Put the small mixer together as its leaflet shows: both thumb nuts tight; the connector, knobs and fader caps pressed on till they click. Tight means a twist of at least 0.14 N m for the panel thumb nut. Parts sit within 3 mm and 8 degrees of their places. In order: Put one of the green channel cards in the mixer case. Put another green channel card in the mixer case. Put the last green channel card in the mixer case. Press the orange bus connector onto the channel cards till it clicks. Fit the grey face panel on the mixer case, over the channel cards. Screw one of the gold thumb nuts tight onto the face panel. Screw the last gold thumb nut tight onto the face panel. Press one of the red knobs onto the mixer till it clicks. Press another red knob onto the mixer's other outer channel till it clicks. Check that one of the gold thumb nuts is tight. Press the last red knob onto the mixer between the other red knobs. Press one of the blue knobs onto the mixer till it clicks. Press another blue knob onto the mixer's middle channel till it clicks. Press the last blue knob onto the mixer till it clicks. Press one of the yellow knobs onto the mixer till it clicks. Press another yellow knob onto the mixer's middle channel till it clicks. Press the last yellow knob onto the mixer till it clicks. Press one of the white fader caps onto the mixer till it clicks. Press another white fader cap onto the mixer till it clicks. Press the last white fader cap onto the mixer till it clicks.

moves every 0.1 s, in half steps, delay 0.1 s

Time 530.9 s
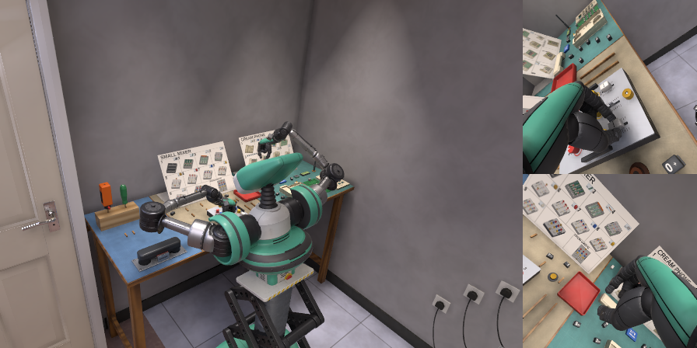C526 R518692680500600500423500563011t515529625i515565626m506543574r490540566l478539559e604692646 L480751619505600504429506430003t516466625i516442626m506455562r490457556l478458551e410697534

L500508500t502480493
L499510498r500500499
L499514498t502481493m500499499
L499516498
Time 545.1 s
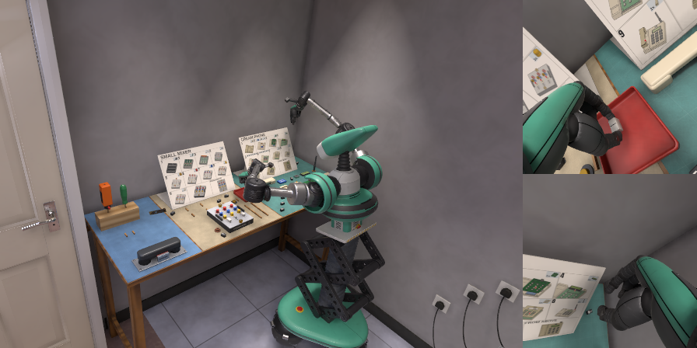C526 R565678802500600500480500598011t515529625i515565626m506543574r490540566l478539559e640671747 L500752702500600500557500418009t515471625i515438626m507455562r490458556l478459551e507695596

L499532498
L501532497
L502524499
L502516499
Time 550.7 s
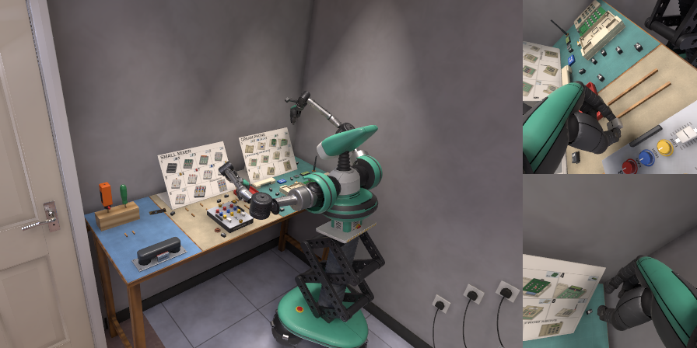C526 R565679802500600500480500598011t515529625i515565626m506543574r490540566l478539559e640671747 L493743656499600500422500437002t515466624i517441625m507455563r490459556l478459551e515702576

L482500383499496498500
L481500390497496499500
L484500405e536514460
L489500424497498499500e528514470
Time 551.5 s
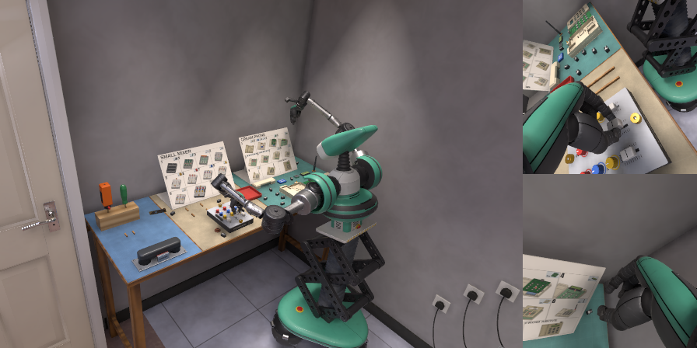C526 R565678802500600500480500598011t515529625i515565626m506543574r490540566l478539559e640671747 L488743624500600500425500434002t515466624i517441625m507455563r490457556l478458551e529707559

hold
hold
L499498503500498500500
L500500507500496500500
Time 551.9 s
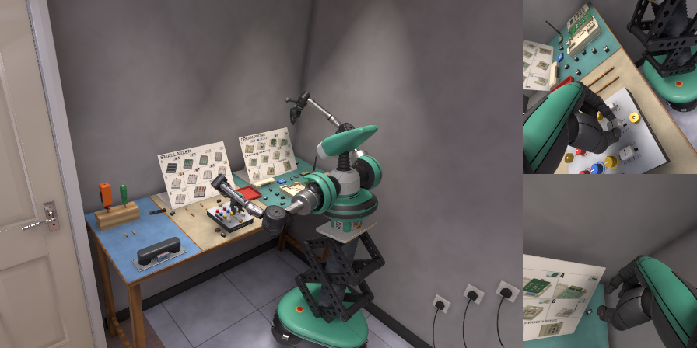C526 R565679802500600500480500598011t515529625i515565626m506543574r490540566l478539559e640671747 L488743624500600500425500434002t515466624i517441625m507455563r490457556l478458551e530707558

L500500514500494500500
L499500517500492500500
L500500514500492500500t502491498
L499500510500494500500
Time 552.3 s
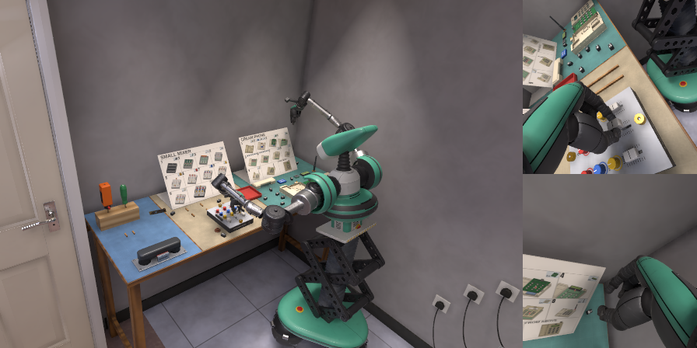C526 R565679802500600500480500598011t515529625i515565626m506543574r490540566l478539559e640671747 L488743627500600500428500430002t515466624i517441625m507455563r490457556l478458551e529707559

hold
hold
hold
L501510497500502500500
L500520496500506500500
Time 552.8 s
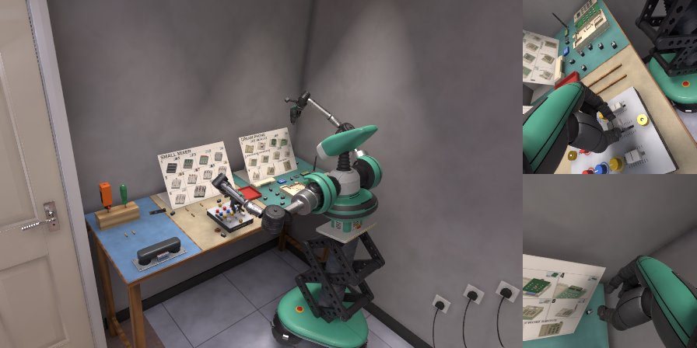C526 R565679802500600500480500598011t515529625i515565626m506543574r490540566l478539559e640671747 L488743628500600500429500429002t516466624i517441625m507455563r490457556l478458551e529707559

L500524496
L499520498
L500514500
L499508503
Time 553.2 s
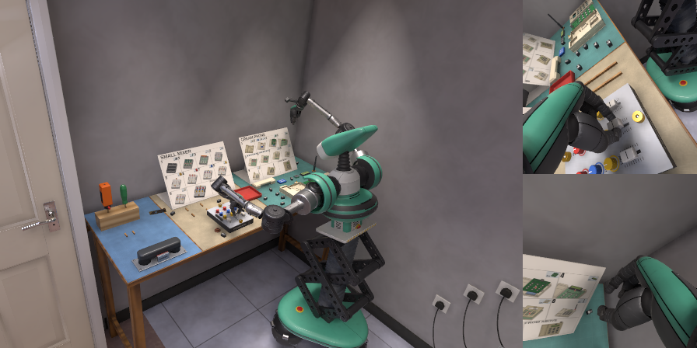C526 R565679802500600500480500598011t515529625i515565626m506543574r490540566l478539559e640671747 L488748627500600500428500431002t516466624i517441625m507455563r490457556l478458551e529707559

L500506504
hold
L501504502
L500504500
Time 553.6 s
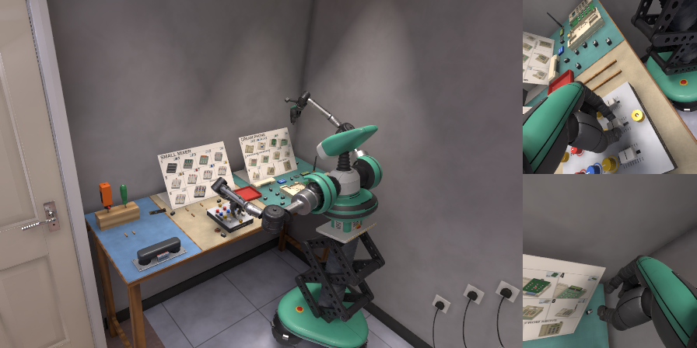C526 R565679802500600500480500598011t515529625i515565626m506543574r490540566l478539559e640671747 L488749628500600500428500431002t516466624i517441625m507455563r490457556l478458551e529707559

L502506499
L502506499
L502508499
L500506500
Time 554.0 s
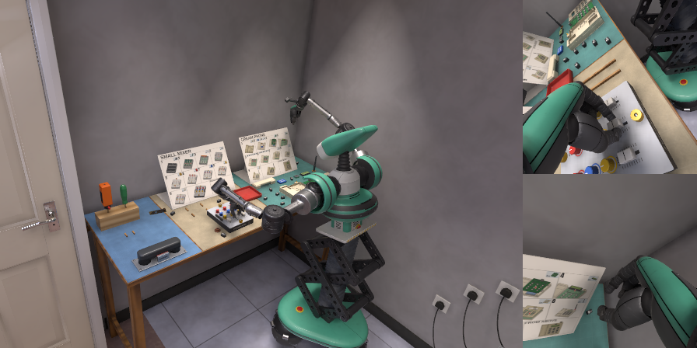C526 R565679802500600500480500598011t515529625i515565626m506543574r490540566l478539559e640671747 L488750628500600500428500431002t516466624i517441625m507455563r490457556l478458551e529707559

hold
hold
hold
L500502500t502486496i501513496
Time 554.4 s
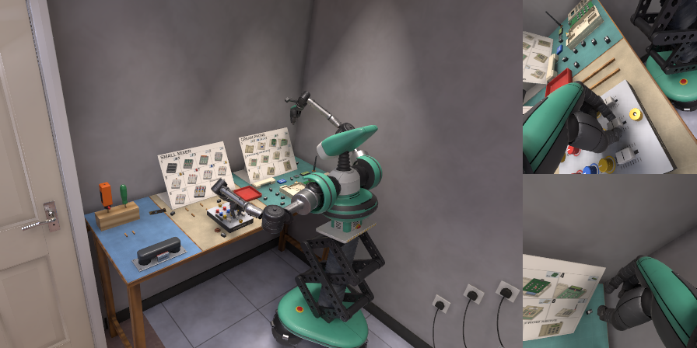C526 R565679802500600500480500598011t515529625i515565626m506543574r490540566l478539559e640671747 L488751628500600500428500431002t516466624i517441625m507455563r490457556l478458551e529707559

L500504500t502482493i502517493
L502506499t502482493i503518493
L502508499t502481493i503519493
L499510498i503518493
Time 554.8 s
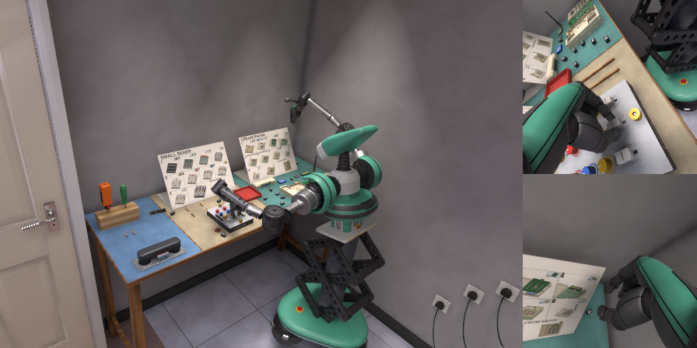C526 R565679802500600500480500598011t515529625i515565626m506543574r490540566l478539559e640671747 L488752628500600500428500431001t516465624i516442625m507455563r490457556l478458551e529707559

L499512498
hold
hold
L499510498
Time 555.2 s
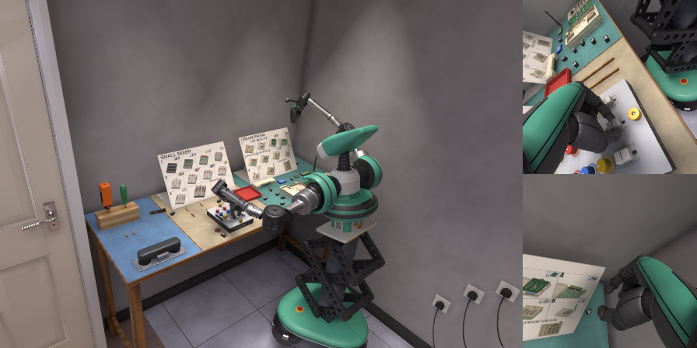C526 R566679802500600500480500598011t515529625i515565626m506543574r490540566l478539559e640671747 L488752628500600500428500431001t516465624i516442625m507455563r490457556l478458551e529707559

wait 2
L499508498t502485495i503515495
L500504500t501488496i502512496
L500502500t501490497i502511497
L500498500t501491498i501509497
L499496498t501492498
L499494498i501508498
L500492500t501492498i501507498m500500501r500500501
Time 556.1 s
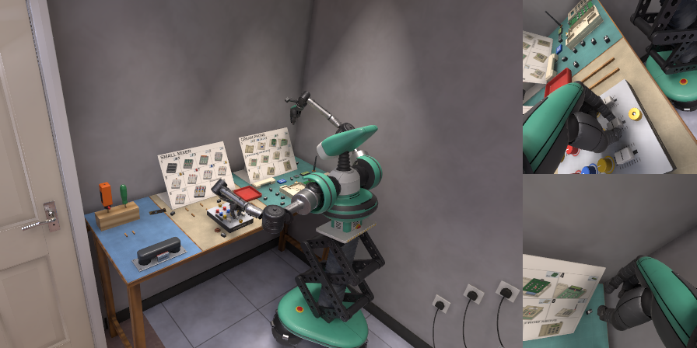C526 R565679802500600500480500598011t515529625i515565626m506543574r490540566l478539559e640671747 L488752628500600500428500431002t516466624i516441626m507455563r490457556l478458551e529707559

L500490500
L502492499t500493498l501501501
Lm500500501r500501501
hold
Lt501494498m500501502l500500501
